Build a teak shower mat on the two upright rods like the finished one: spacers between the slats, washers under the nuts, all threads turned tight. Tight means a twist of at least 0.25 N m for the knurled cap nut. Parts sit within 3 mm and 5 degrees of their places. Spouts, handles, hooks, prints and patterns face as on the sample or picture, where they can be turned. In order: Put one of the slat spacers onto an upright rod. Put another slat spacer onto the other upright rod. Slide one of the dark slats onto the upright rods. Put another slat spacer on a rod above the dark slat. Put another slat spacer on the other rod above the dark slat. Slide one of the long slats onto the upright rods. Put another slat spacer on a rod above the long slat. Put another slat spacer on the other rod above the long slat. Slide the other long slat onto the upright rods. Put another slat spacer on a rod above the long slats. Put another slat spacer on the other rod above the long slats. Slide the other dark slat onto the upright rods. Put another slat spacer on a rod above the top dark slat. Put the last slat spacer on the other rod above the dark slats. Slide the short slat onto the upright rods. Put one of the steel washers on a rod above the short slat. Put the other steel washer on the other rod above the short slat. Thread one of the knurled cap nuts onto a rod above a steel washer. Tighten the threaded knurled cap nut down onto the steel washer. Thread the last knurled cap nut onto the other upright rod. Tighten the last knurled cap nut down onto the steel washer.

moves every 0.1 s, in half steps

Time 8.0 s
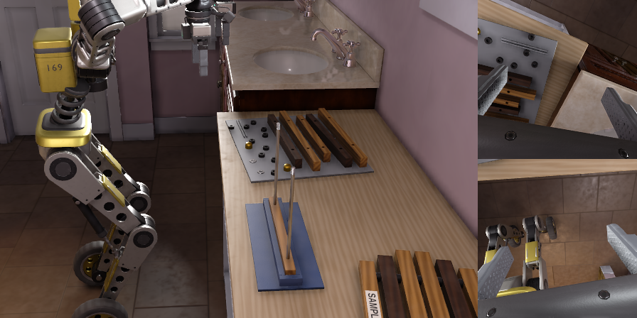C528 R474618612500600500524500403110e422573562 L487621702500600500476500597110e434579749

hold
R500496500 L500496500
R500484500e500484500 L500484500e500484500
R500468500e500468500 L500468500e500468500
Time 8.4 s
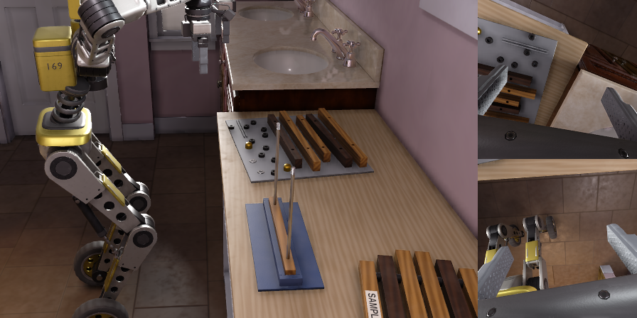C528 R474615612500600500524500403110e422572563 L487619702500600500476500597110e434578749

R500456500e500458500 L500456500e500458500
R500448500e499454502 L500448500e500454497
R500448500e499454502 L500448500e500454497
R500456500e500456500 L500456500e500458500
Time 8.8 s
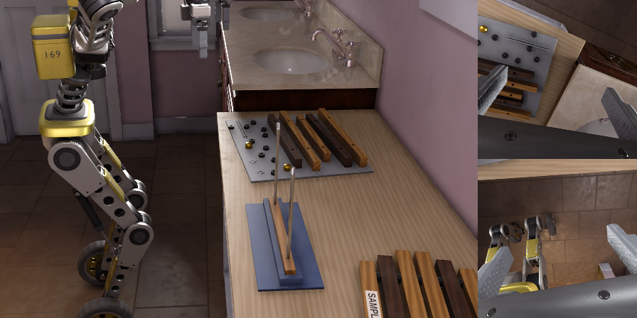C528 R474605612500600500524500403110e422562563 L487608702500600500476500597110e433568749

R500460500e500458500 L500460500e500458500
R500462500e500460500 L500462500e500458500
R500460500e500460500 L500460500e500460500
R500460500e500460500 L500460500e500460500
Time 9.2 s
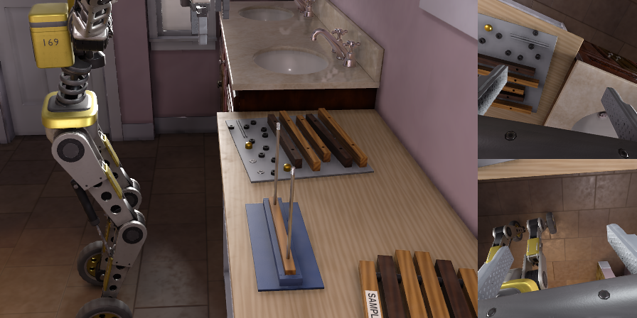C528 R474596612500600500524500403110e422553563 L487599702500600500476500597110e433559749

R500462500e500460500 L500462500e500460500
R500470500e501464498 L500470500e500464503
R500484500e502476497 L500484500e502476504
hold
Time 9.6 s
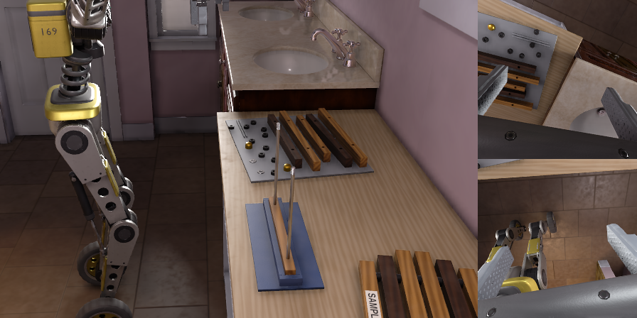C528 R474591612500600500524500403110e422545562 L487594702500600500476500597110e434552749

hold
hold
hold
hold
B500500498
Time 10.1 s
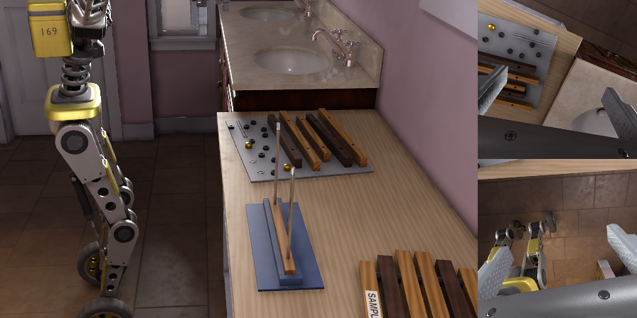C528 R474591612500600500524500403110e422546562 L487594702500600500476500597110e434552749

B500500494
R500500500 B500500488
B500500482
B500500476
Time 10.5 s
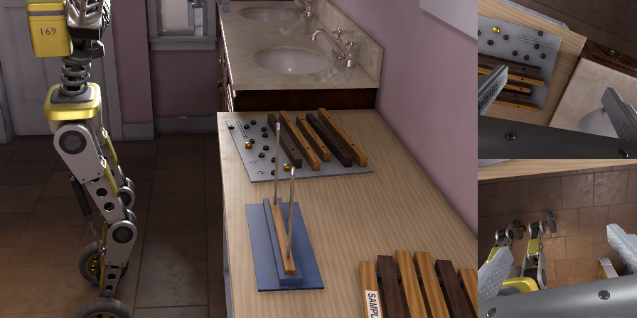C528 R471591608500600500520500402110e419545561 L488594697500600500480500598110e436552747

B500500470
R498500499 L500500497 B500500464
B500500459
B500500455
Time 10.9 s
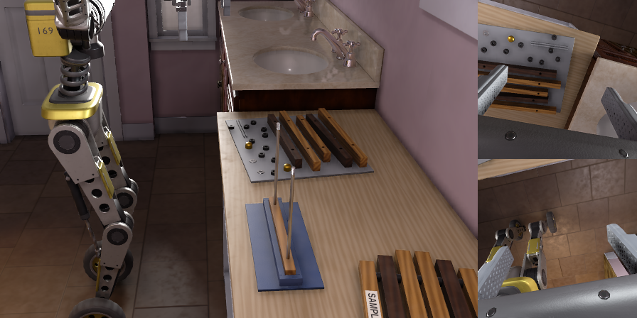C528 R463591597500600500509500400110e407546557 L490594684500600500492500600110e444552740

B500500450
B500500445
B500500440
R500500497 B500500436
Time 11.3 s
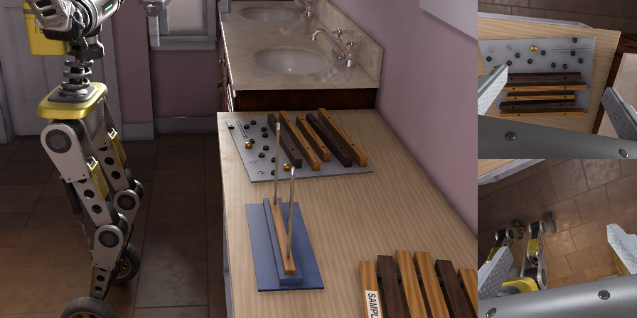C528 R450591582500600500491500400110e388546553 L491594664500600500509500600110e455552727

B500500432
B500500429
B500500426
B500500423
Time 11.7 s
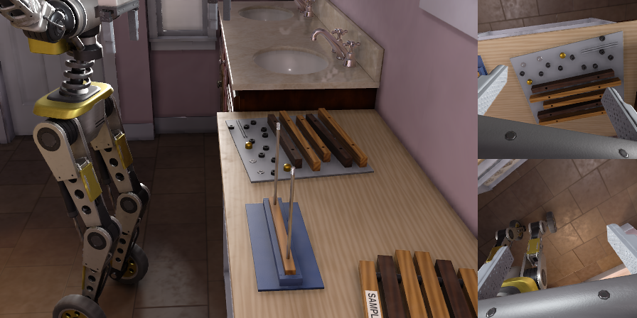C528 R429591568500600500470500405110e362546552 L487594638500600500530500595110e465552709

B500500421
L500500497 B500500419
B500500417
B500500416
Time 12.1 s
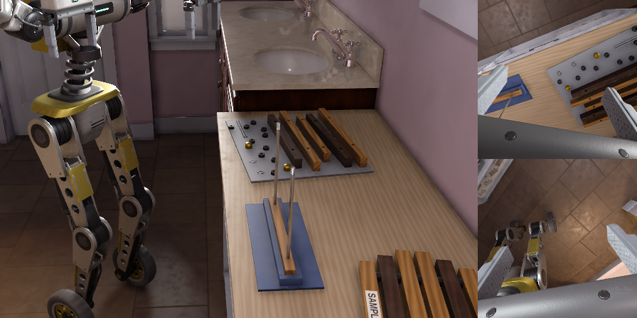C528 R402591557500600500447500415110e334546558 L475594611500600500553500585110e472552685

B500500415
B500500415
B500500414
B500500415
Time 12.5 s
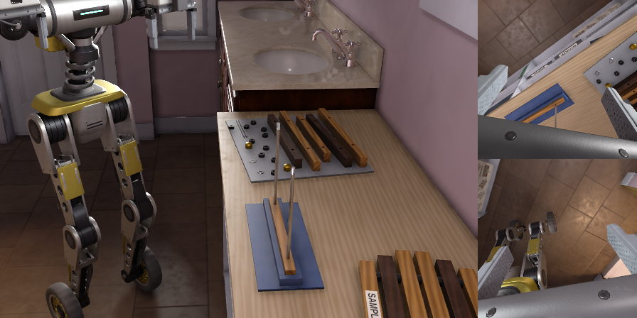C528 R372591554500600500427500431110e306546572 L457594586500600500573500568110e472552659

B500500416
B500500417
B500500418
B500500420
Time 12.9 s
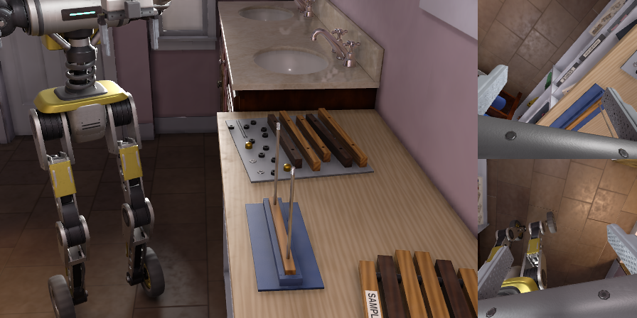C528 R343591558500600500412500452110e284546592 L433594568500600500588500548110e466552635

B500500423
L502500501 B500500426
B500500429
B500500432
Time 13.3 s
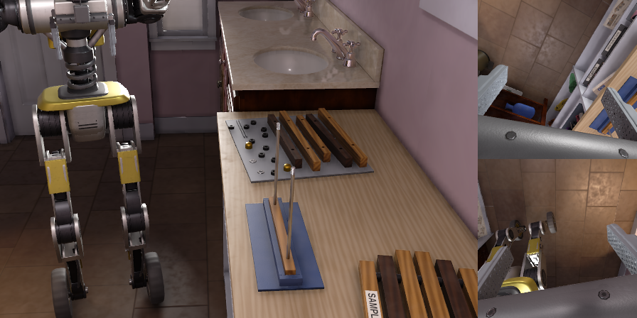C528 R318591567500600500404500472110e269546615 L409594558500600500596500527110e456552615

B500500436
B500500440
B500500445
B500500449
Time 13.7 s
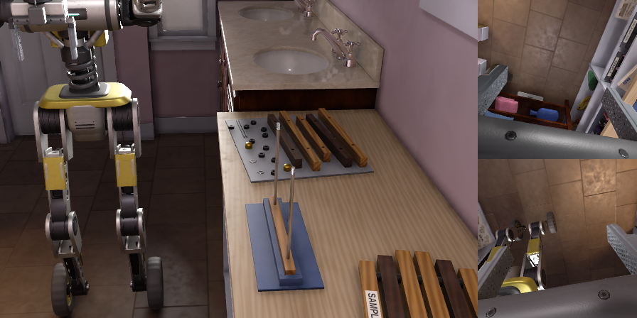C528 R301591579500600500401500490110e260546635 L389594553500600500600500510110e444552600

B500500454
B500500459
L502500501 B500500464
R503500500 B500500470
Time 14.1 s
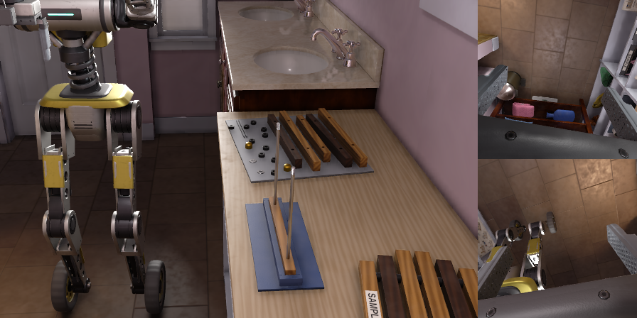C528 R291591588500600500400500502110e257546650 L375594552500600500600500498110e435552592

B500500476
L501500498 B500500481
B500500487
R501500498 L503500500 B500500493
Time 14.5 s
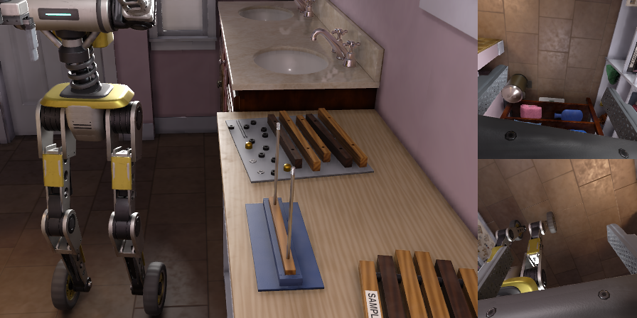C528 R287591592500600500400500507110e256546656 L369594552500600500600500493110e430552588

hold
hold
hold
hold
B501500502
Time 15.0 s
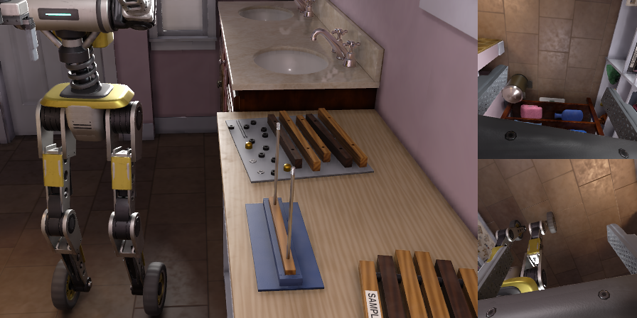C528 R287591592500600500400500507110e256545657 L369594552500600500600500493110e430552588

B507500508
B515500517
B523501528
R502502494 B531501538
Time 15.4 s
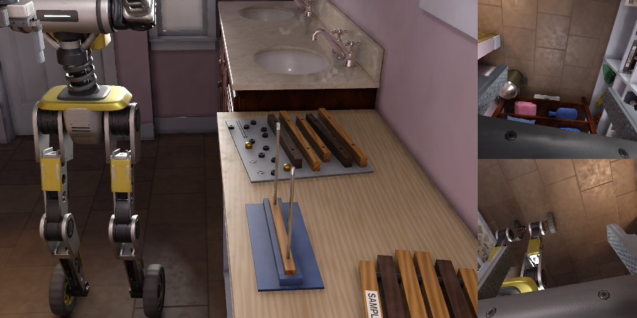C528 R292591580500600500400500501110e256545645 L376594545500600500600500499110e434552585

L504502498 B538501546
B544502554
B550503561
B555504567
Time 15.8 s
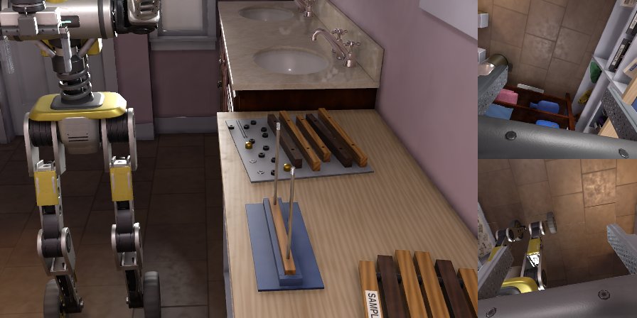C528 R309591547500600500401500484110e262545608 L398594527500600500599500516110e447552577

B559504572
L503500500 B562504576
R503500500 B564504579
B566505581
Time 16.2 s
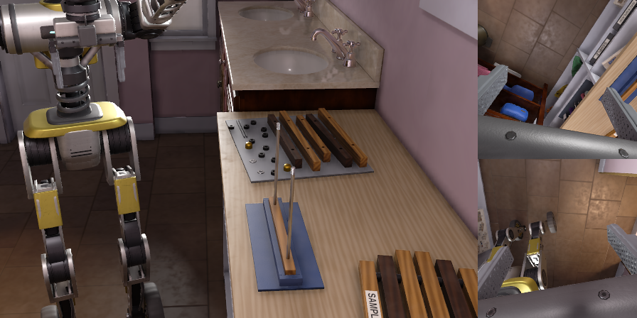C528 R340591508500600500408500461110e280545558 L431594509500600500592500538110e467552570

B566505581
B565505579
B563505577
B560505574
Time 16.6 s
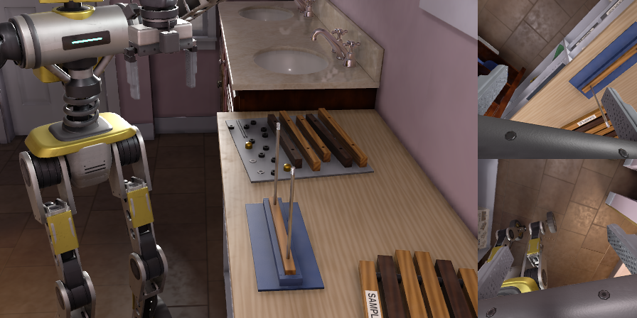C528 R381591476500600500420500441110e311545510 L469594500500600500581500559110e490552567

B556504569
B551503563
B545502556
B539502548
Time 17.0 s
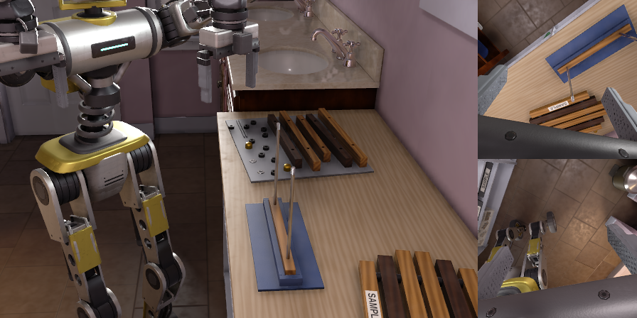C528 R417591460499600500432500427110e344545478 L500594499500600500568500573110e508552569

R497498500 L497498500 B532501539
B525500530
B517500521
R496500502 B509500512
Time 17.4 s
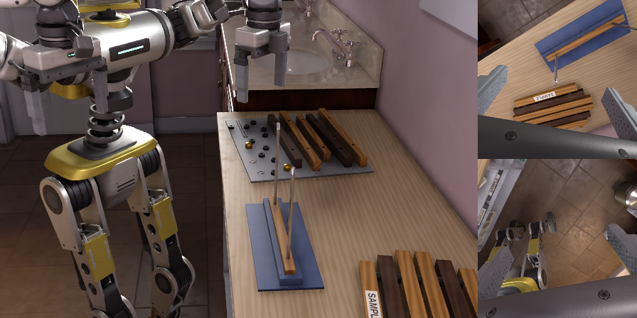C528 R434591454499600500438500421110e363545465 L513594500500600500562500578110e517552571

R496500502 L497500500
hold
hold
R500500500
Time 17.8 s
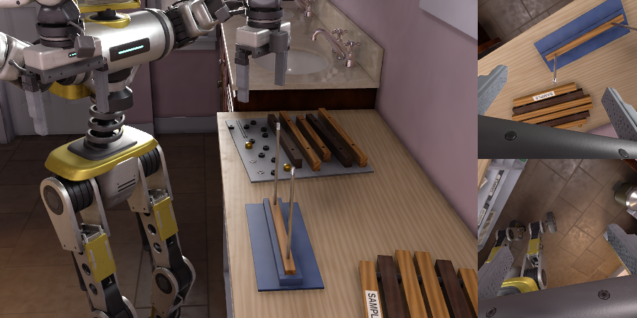C528 R434591454500600500438500421110e363545464 L513594500500600500562500579110e518552571

hold
hold
hold
L505504516502494501500
L513510537502486501500
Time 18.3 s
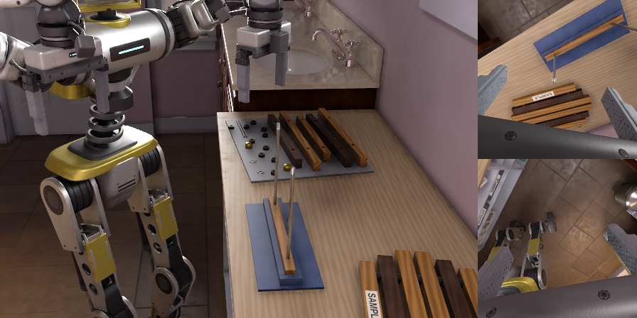C528 R434591454500600500438500421110e363545464 L513595501500600500560500580110e518552572

L521518563503478502500
L528522580502472504500
L531524593502466507500
L532526598502464507500e531510597
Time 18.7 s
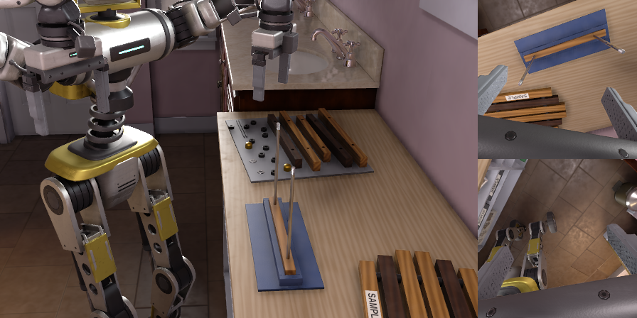C528 R434591454500600500438500421110e363545464 L519599517497600501543500590110e526554588

L532528598504464505500e523512597
L532526595504464505500e518518597
L532526595502464507500e512524598
L533528596502464507500e505528598
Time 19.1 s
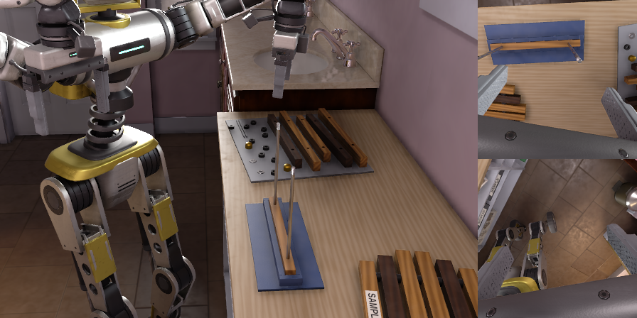C528 R434591454500600500438500421110e363546464 L526605538492600501517500599110e530558610

L533528596502466507500e499532596
L532526595501466506500e493536594
L532526595501464506500e484538595
L533528596500464507500e478542591
